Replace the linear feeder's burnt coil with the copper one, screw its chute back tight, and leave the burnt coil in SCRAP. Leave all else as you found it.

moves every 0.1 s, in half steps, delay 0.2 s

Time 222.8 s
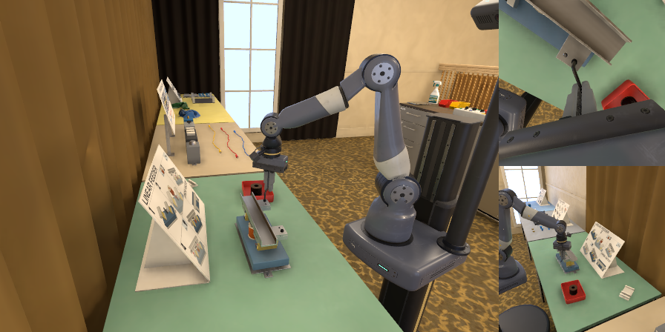C522 R520616475499600501410499544004e591514462

R513500491498540498500
R513500491498538498500
R508500493498524500500
hold
hold
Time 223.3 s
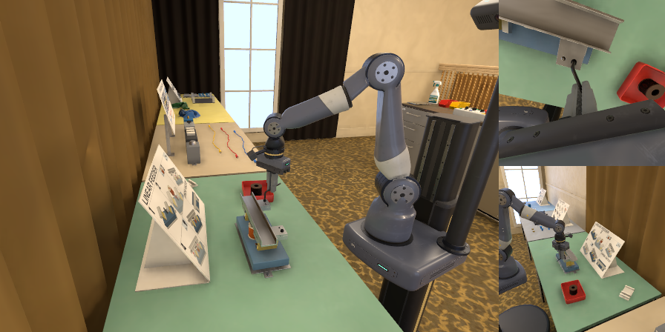C522 R522616473500600501429499570005e593514461

R508500493498518500500
R511500489498532500500
R513500487498538500500
R511500485498538500500
R511500485498538498500
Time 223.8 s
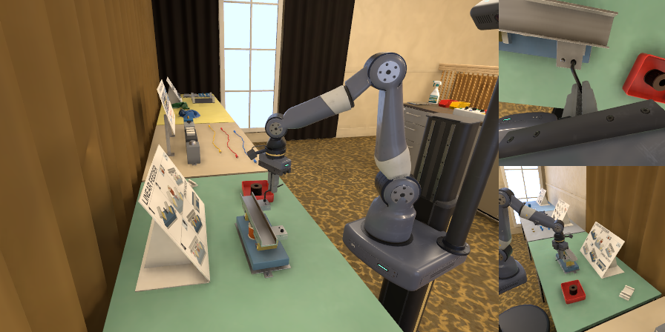C522 R523616473499600501440499580005e594513460

R511500483498538498500
R509500483498538500500
R509500481498538500500
R509500479496538500500
R507500478496536500500
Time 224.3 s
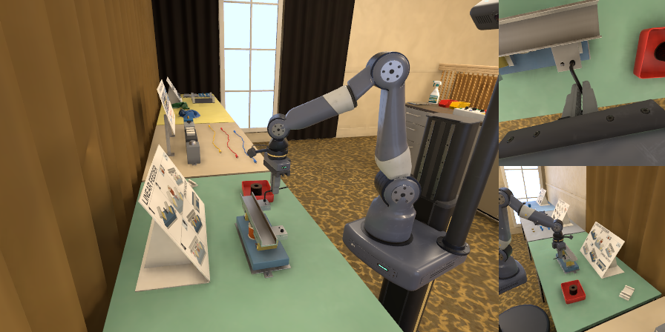C522 R524616470499600501468498595006e596513460

R505500482496524500500
hold
hold
R505500484498506500500
R505500482498508500500
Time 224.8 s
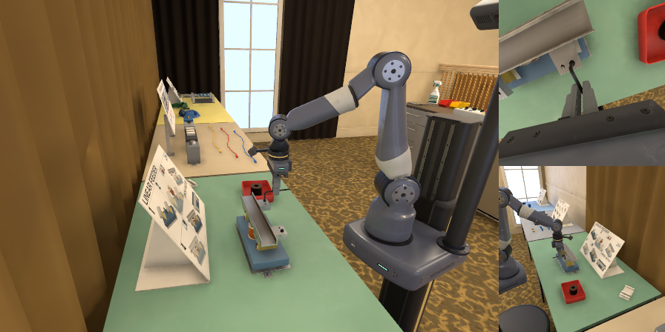C522 R525616469499600501487499599007e596513459

R503500478496508498500
R503500478496508498500
R503500480
hold
hold
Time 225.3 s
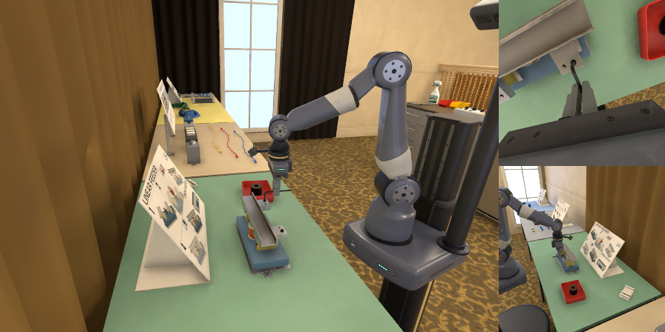C522 R525616468500600502491498600005e597513459

R501500488496496500500
R500500492496486500500
R500500496496482500500
R500500500496480500500
R500500504498478500500
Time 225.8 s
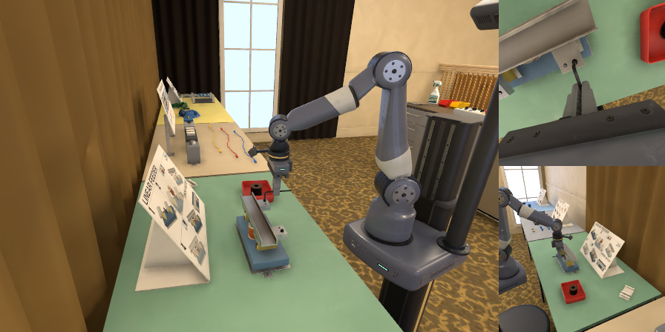C522 R525616468500600501485499599004e597513459

R500500508498478500500
R500500506500484500500
R500498502
R500492500
R500486500500496500500
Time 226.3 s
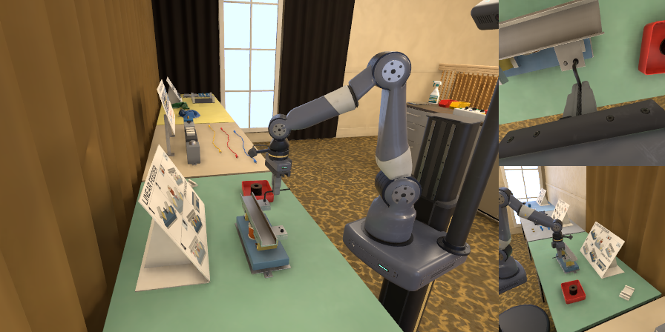C522 R525616469500600500470500595004e596513459

R500478500500480500500
R500474496500460500500
R499474484500432500500
R496478468500412498500
R493486453500404498500
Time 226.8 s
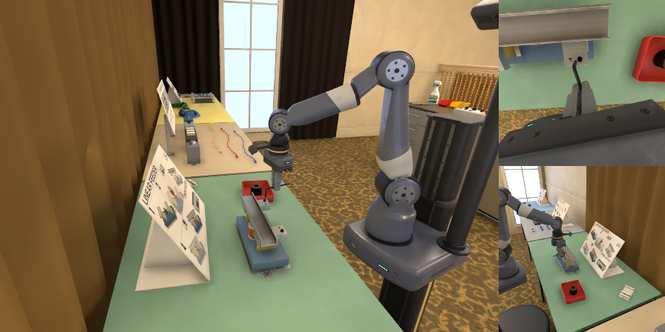C522 R525611468500600500450500587004e598512459

R493496445500404500500
R492500441498402500500
R492500441498404500500
R492500441500404500500
R494498441500404500500
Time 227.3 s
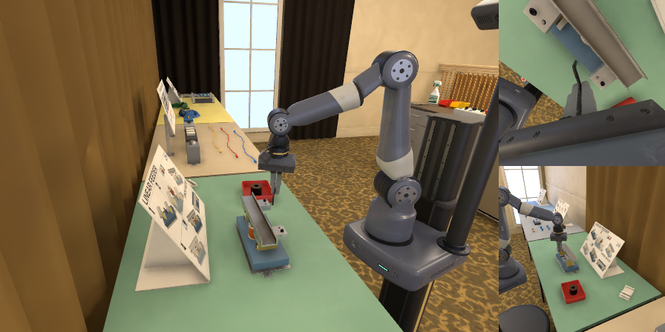C522 R523609455500600500401500514004e598512456

R494500441500402500500
R492500441498402500500
R492498441498402500500
R493498443500404500500
R493500443500404500500
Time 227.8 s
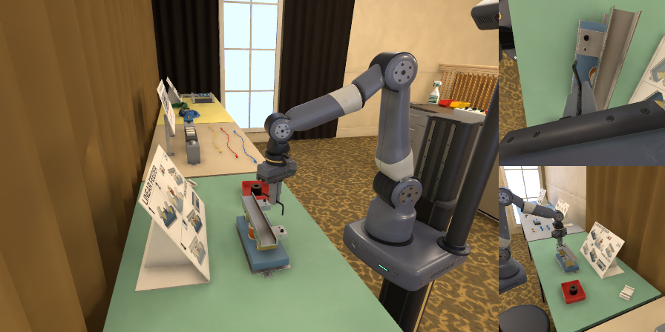C522 R521609439500600500428500430004e596513452

R492500441500402498500
R492500441500402498500
R493500443500404500500
R493500443498402500500
R493502447500404500500
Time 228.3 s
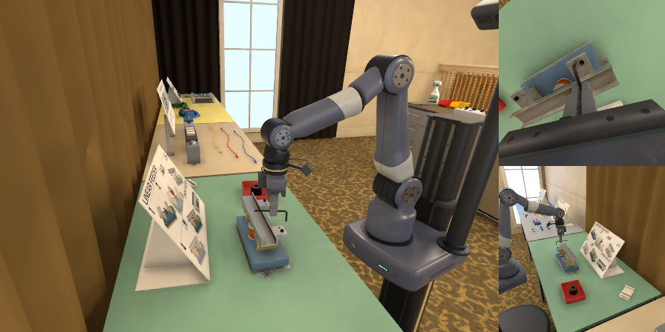C522 R519609423501600500511500401004e592515447

R496510468500424500500
R499518486500444500500
R500514500498472500500
hold
R502498502500498502500
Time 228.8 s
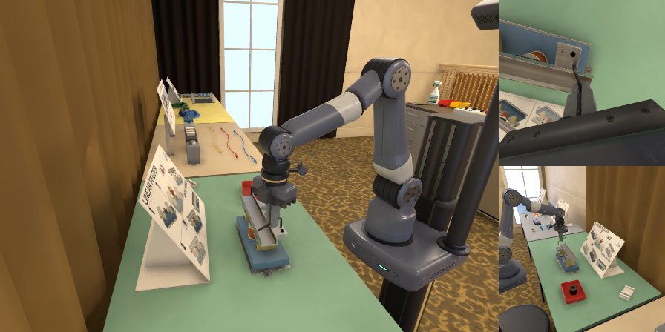C522 R518612413501600500572500431004e588517443

hold
R502498500500500500500
hold
R502502502
R504504504
R505506508
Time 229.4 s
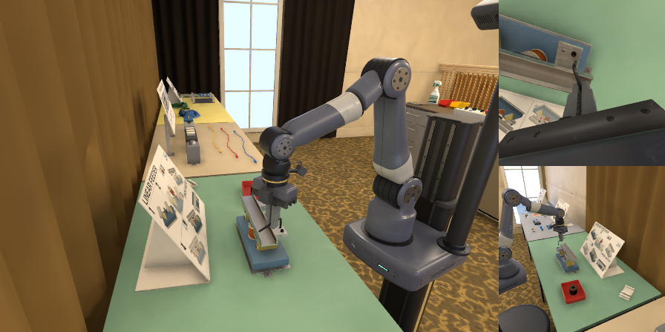C522 R518612413500600500573500432004e588516443

R505508508
R506508506
R506508506
R504508504
R502508502
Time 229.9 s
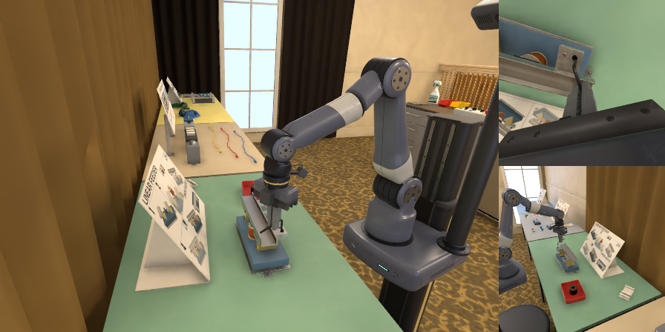C522 R519614415500600500573500432004e588516443

R500506502
R500506502500502500500
R498506506500514500500
R495506510500526500500
R493506512498532500500
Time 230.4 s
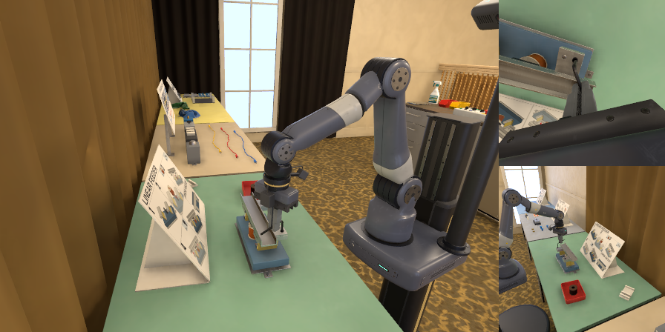C522 R519615415500600500573500432004e588516443

R493504510498530502500
R498502502500510502500
R502504496500488502500
R504504494500478500500
R504504494500480500500
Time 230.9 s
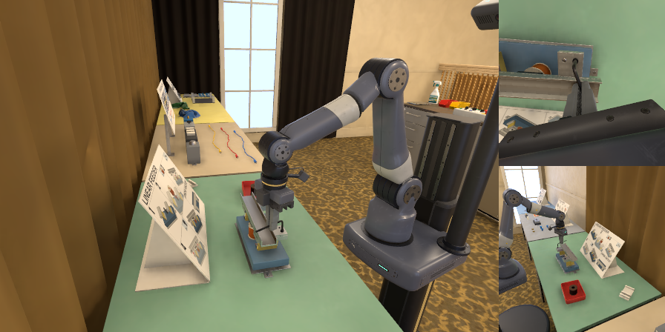C522 R518616417500600500557500418004e587517444

R502504500500498502500
R498502506498518502500
R495502510498530500500
R495504512500532500500
R495504512500530500500
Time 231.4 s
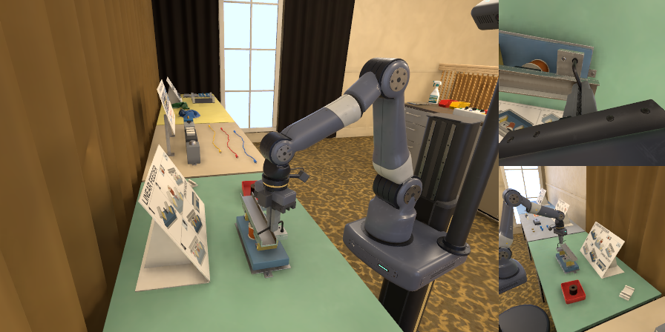C522 R518616416500600500562500421004e587517443

R495504512500530500500
R497504512500530502500
R497504512500532502500
R499504512500532500500
R499504512500532500500
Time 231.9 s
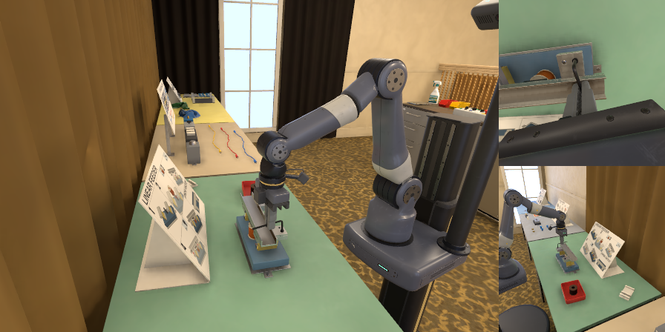C522 R517616419501600500537500407004e586517444

R499504512500530502500
R501504512500530502500
R501500512500530500500
R501500512500530498500
R503500512500530500500
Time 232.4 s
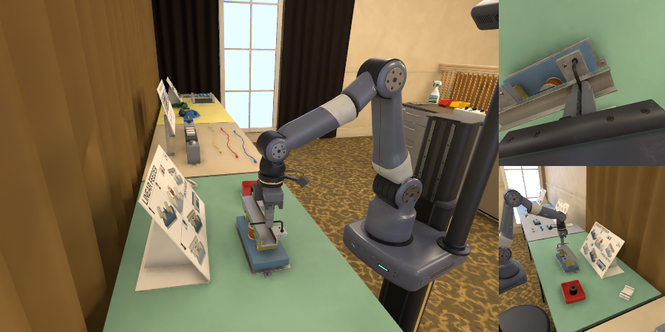C522 R516616422500600500509500400004e586517445

R503500512500530500500
R503500512500530500500
R505500512502532498500
R505500512502534498500
R507500514500538498500
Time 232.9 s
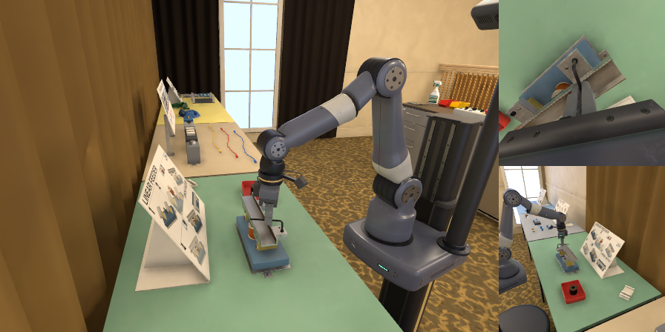C522 R516616425500600499481499402004e587516446

R507500514500540500500
R509500513500540500500
R509500513500538498500
R509500513500538498500
R511500513500540498500
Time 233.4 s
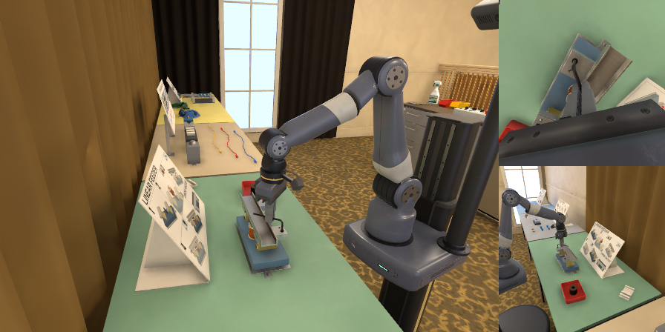C522 R518616428499600500449500414004e588516448

R511500511500540498500
R513500511500540498500
R513500511498540498500
R515500509498542498500
R515500509500540498500
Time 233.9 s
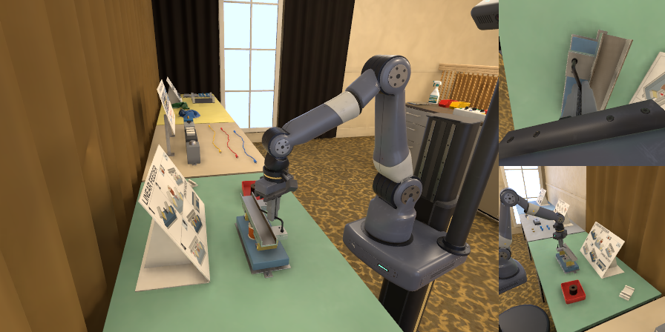C522 R520616430499600500423500436004e590515449

R512500507500526498500
hold
hold
R510502505498518498500
R514502507498534498500
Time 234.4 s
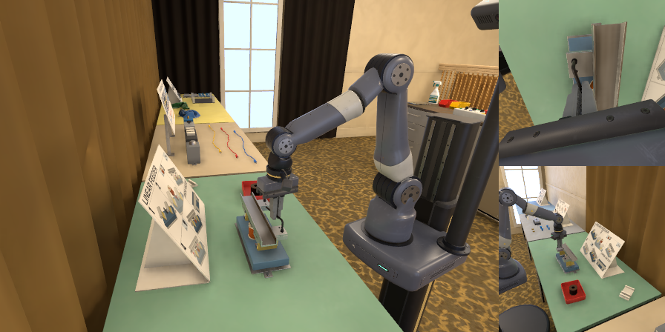C522 R522616431499600500410499457004e592514449

R518502507500540498500
R518502505500542498500
R520502505498544498500
R522502503498542498500
R522502503500542496500
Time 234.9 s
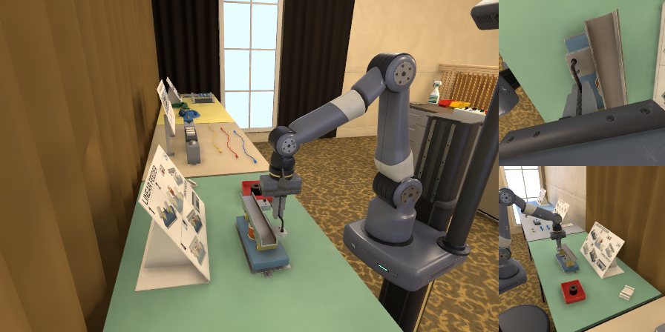C522 R524616432499600500402499480005e594514450

R522502501500542496500
R522502499498542496500
R524502499498542498500
R526502498498542498500
R524502495498540496500
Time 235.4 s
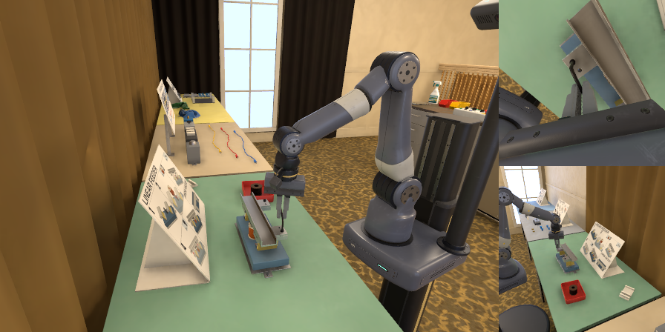C522 R527616432499600500401499516006e597513450

R520502497498526494500
R516502497498512496500
hold
hold
R510502499498490496500
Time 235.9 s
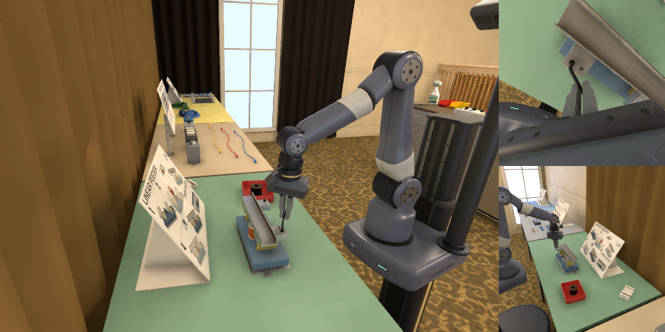C522 R529616432498600500408498540007e599512451

R506502500500478496500
R500502500500474496500
R496502502500474498500
R492502502498472498500
R492502502500474498500
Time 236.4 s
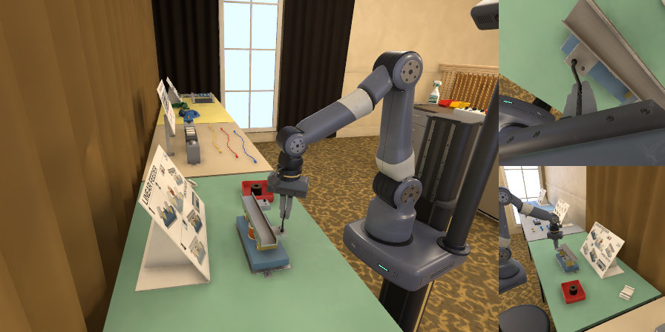C522 R529616432499600500404499527004e598512450

R494504502500482500500
R498506500
hold
hold
R500504498502498500514
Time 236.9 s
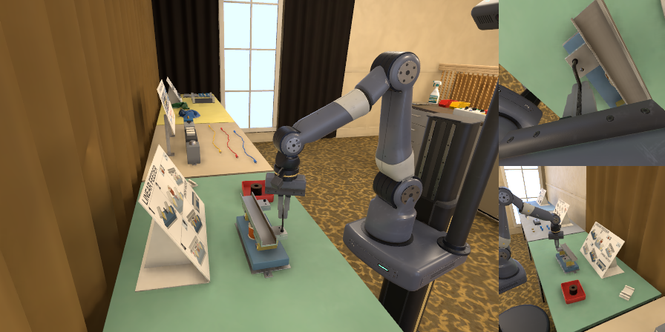C522 R527616432500600499401500511004e597513450

hold
hold
hold
R498498502498500500500
R498498500492500505500
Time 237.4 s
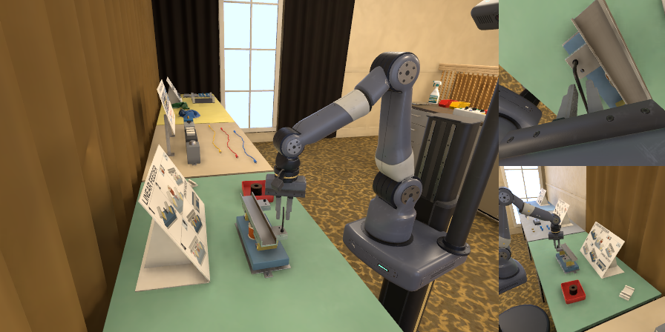C522 R527617432500600500401500510018e596513450

R498498496485500513500
R498498494477498523500
R499498490470498528500
R499496490468496532500
R497494490470494532500
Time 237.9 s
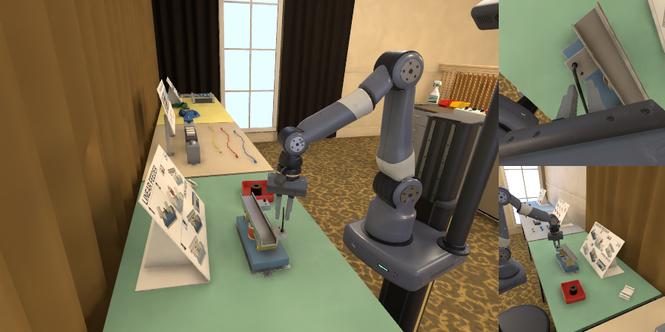C522 R527617431491599489401492510018e600512452

R497494492472494534500
R497494492474494536500
R498496494480494537500
R498496494486494537500
R498496496490496533500
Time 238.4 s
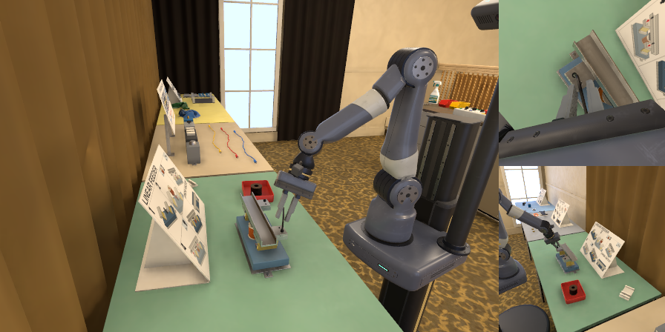C522 R526616428463585462407465512018e611510455

R498494498492496532500
R498494498496498530500
R498496498500500530500
R498496496502502528500
R500498498502502528500
